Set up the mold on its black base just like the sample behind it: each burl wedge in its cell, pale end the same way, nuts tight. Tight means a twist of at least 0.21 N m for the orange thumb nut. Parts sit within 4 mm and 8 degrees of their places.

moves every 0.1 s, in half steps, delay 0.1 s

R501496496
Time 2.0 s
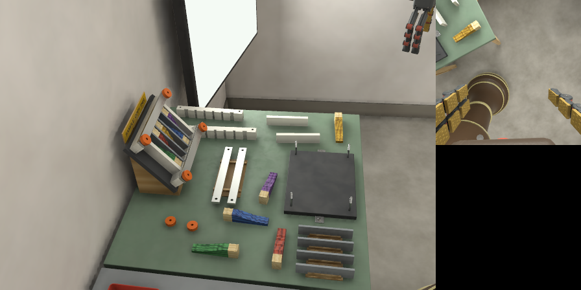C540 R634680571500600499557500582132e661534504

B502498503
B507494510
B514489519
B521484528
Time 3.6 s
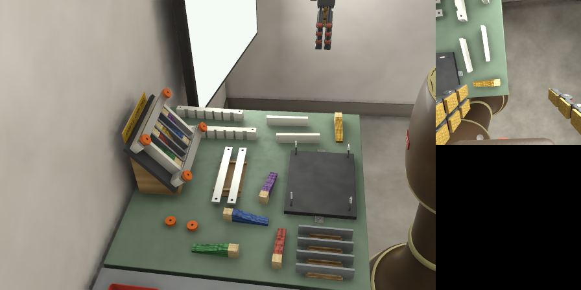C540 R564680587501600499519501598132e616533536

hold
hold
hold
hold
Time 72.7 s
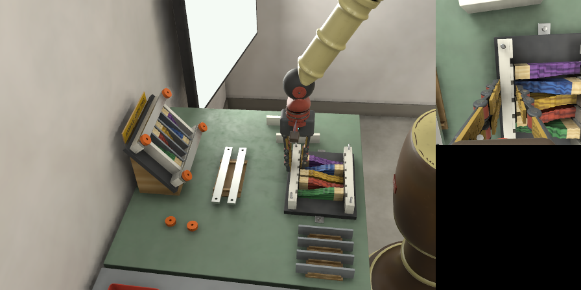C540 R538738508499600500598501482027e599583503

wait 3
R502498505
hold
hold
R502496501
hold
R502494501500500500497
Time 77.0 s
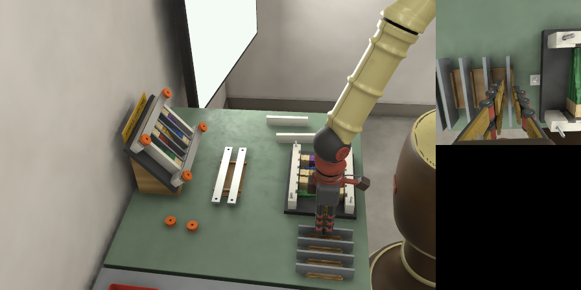C540 R548739450500600500517500598015e604584475

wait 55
R502496501500500500497
hold
hold
hold
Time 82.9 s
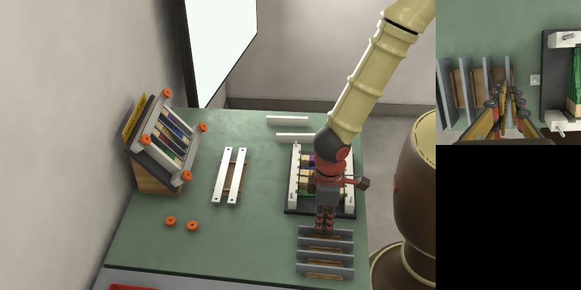C540 R548739450500600500517500598006e604584475

hold
hold
hold
hold
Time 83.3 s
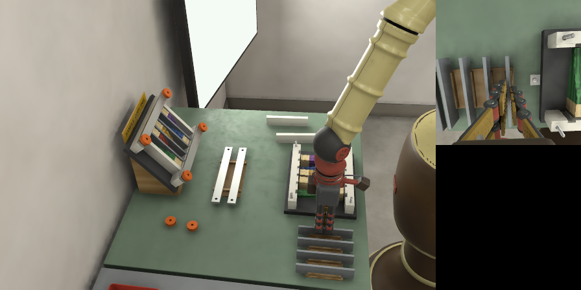C540 R548739450500600500517500598005e604584475

hold
hold
R501484503
R501470503
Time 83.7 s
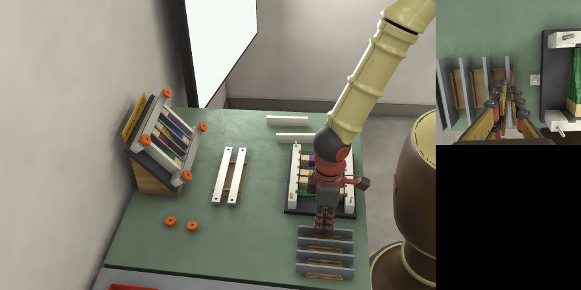C540 R548739450500600500517500598005e604583475

R501450503
R505436510
R508426541497500501500
R514428580
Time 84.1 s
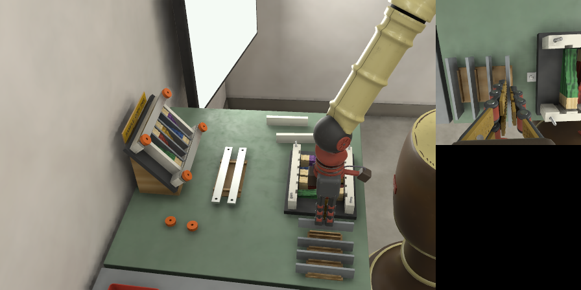C540 R548728451500600500517500598005e612577480

R518450614
R518478631
R519496636499500497500
R517500635
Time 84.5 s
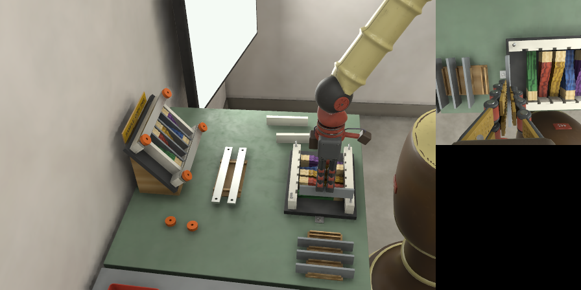C540 R552720475500600497517503598005e621572492

R518504631500500500500
R517508624
R514514604
R512520580
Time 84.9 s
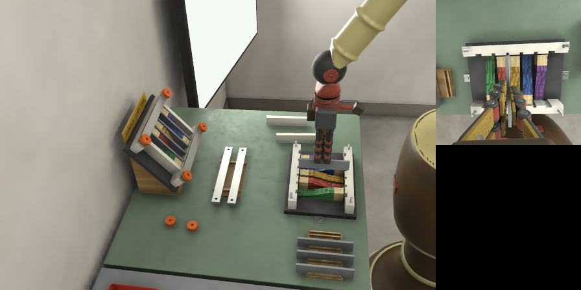C540 R554721498500600495517505598005e622571499

R509524549
R505522526502500501500
R503512510
hold
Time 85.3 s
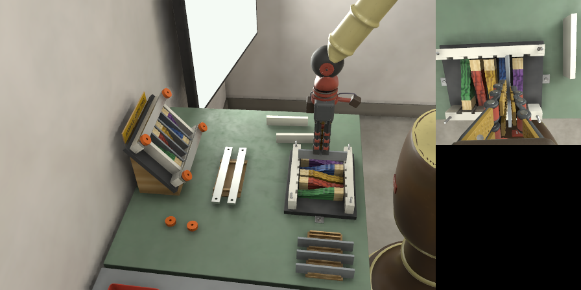C540 R555726510500600495517505598005e619573503

hold
hold
R500500504
R502502507
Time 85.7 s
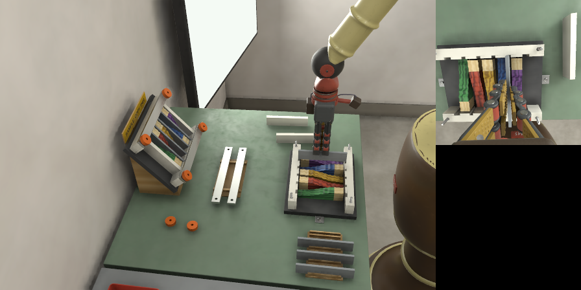C540 R555726510500600496518504598005e619574503

R502506507
R503508503
R504508501
R502508501
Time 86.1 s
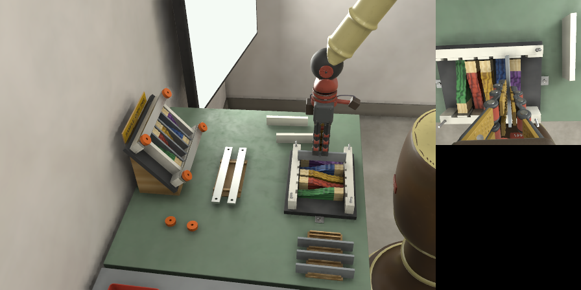C540 R555728511499600496518504598005e618574504

R502496501
hold
hold
R504498501
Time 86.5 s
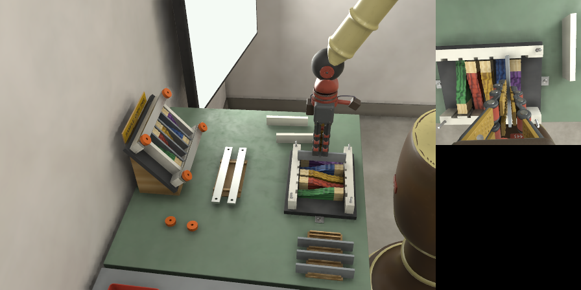C540 R555728511499600496518504598005e618574503

hold
hold
R503494503
R501490503
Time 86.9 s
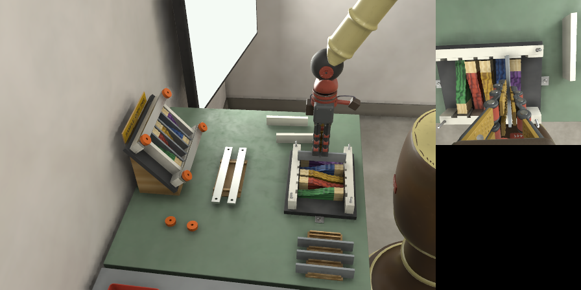C540 R555728511500600496518504598005e618574504

R502492501
R503494499
hold
hold
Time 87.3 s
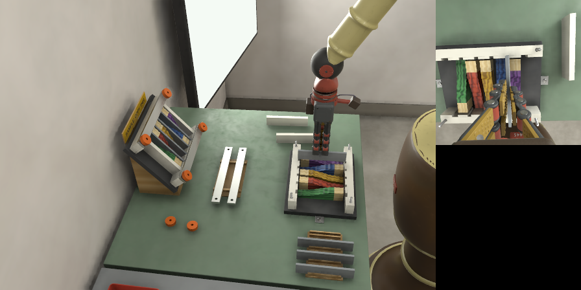C540 R555727511500600496518504598005e618574503

R504498501
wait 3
R502498501
R502500501
R502504501
R502506501
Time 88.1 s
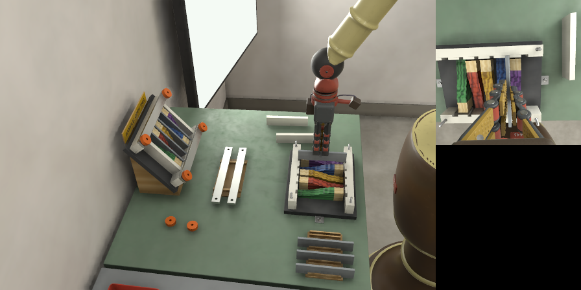C540 R555727511500600496518504598005e618574503

R504508501
R503506503
R503506503
R502506501
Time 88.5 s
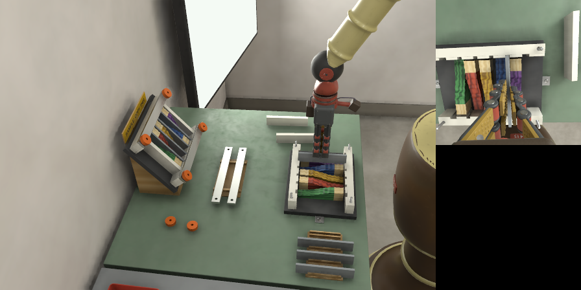C540 R555730511500600496518504598005e616575504

R504508501
R504508501
R504510501
R502510501
